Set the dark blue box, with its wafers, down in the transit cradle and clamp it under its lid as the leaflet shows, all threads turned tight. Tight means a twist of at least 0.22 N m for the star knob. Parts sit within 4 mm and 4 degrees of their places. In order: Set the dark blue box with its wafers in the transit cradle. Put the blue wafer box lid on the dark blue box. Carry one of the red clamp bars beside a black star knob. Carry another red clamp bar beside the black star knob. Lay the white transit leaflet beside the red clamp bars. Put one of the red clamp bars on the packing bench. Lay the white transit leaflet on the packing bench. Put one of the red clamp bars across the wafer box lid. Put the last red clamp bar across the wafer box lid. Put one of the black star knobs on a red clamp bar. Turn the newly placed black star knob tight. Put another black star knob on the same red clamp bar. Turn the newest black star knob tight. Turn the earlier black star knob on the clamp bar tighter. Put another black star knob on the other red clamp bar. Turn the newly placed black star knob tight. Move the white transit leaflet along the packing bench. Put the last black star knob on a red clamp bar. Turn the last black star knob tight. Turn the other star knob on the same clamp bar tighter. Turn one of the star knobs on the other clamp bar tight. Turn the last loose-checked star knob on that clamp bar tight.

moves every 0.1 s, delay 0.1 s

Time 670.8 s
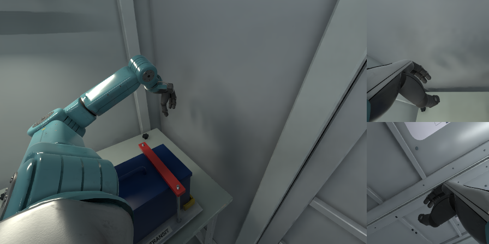C533 R633607181554584498575454548030t515524624i521569625m504569625e538600124 L484576394508600502469504405048t515485624i521422625m504421625e417560331 E557533

L501456502499497500500
L500452503500495500500
L498449505500492500500
L494448509500489500500
L491451513499487500500
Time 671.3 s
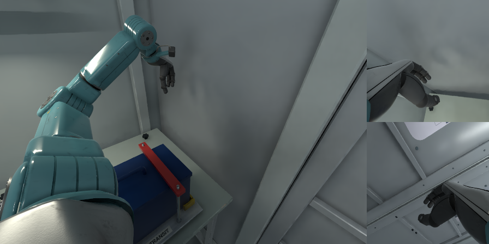C533 R633607181554584498575454548030t515524624i521569625m504569625e538600124 L483551396509600502478504402048t515485624i521422625m504421625e424548338 E557533

L486462519500485499500
L480478524500484499500
L475503527500483499500
L473524528500483499500
L473538527500485499500
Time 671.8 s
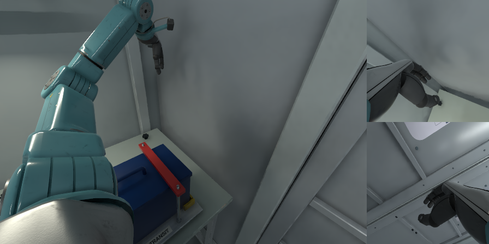C533 R633607181553584498575454548030t515524624i521569625m504569625e538600124 L472542409510599503510502401048t515485624i521422625m504421625e428538341 E557533

L475542524500487499500
L478545520500489500500
L480547518500490500500e490516495
L482549516500491499500
L482549515500492499500
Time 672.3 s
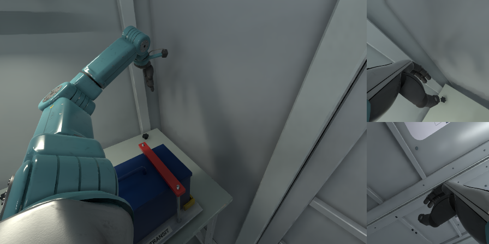C533 R633607181554584498575454548030t515524624i521569625m504569625e538600124 L460567419511599504530501405048t515485624i521422625m504421625e424547338 E557533

L483549514500493499500
L484549513500493500500
L485549512501494500500
L485550511501495500500
L485551511500496499500e500501500
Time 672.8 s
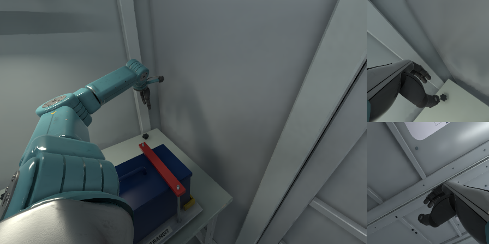C533 R633607181553584498575454548030t515524624i521569625m504569625e538600124 L452590426510599505540501408048t515485624i521422625m504421625e422552336 E557533

L486550510500496499500e503495503
L489544508
L491538506
L493533506
L493531505
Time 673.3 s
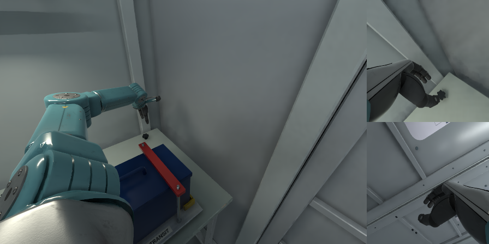C533 R633607181553584498575454548030t515524624i521569625m504569625e538600124 L446614430511599506544500410048t515485624i521422625m504421625e424550338 E557533

L493529504500499500500
L492529504
L493528505
L494527504e533503513
L496518503e525505509
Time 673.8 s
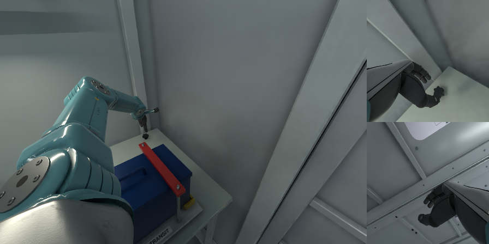C533 R633607181553584498575454548030t515524624i521569625m504569625e538600124 L442629432511599506545500410048t515485624i521422625m504421625e437544345 E557533

L499507502
hold
hold
L500503499e513496503
L499503500e517496504
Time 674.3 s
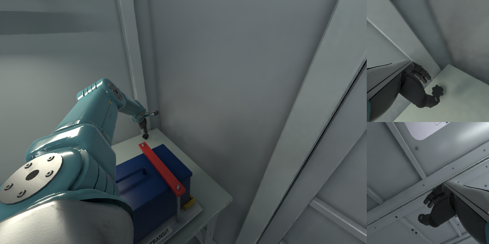C533 R633607181554584498575454548030t515524624i521569625m504569625e538600124 L442633433511599506545500411048t515485624i521422625m504421625e443546347 E557533

Le508499502
hold
hold
hold
hold
R500501500 L500499500
